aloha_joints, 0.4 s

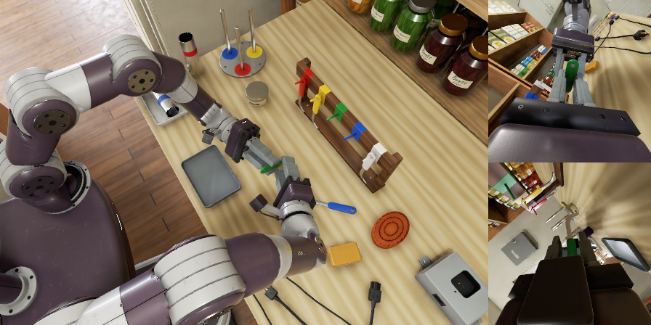R joints -4 42 29 80 -83 -64 144, 545 45 128, 25 91 -34, -47 -19 -86, 35. L joints 12 42 43 78 -80 -88 137, 516 61 139, 37 -93 2, -47 -21 -86, 18. Torso joints 715. Camera 398 -247 831, 8 44 -89, 92 -38 -10
[0.209, 0.734, 0.752, 1.360, -1.401, -1.543, 2.394, 0.20, -0.071, 0.729, 0.513, 1.396, -1.447, -1.109, 2.517, 0.37, 0.715]

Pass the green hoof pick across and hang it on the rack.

[0.198, 0.724, 0.769, 1.395, -1.305, -1.552, 2.409, 0.00, 0.003, 0.677, 0.537, 1.442, -1.453, -1.147, 2.439, 0.37, 0.715]
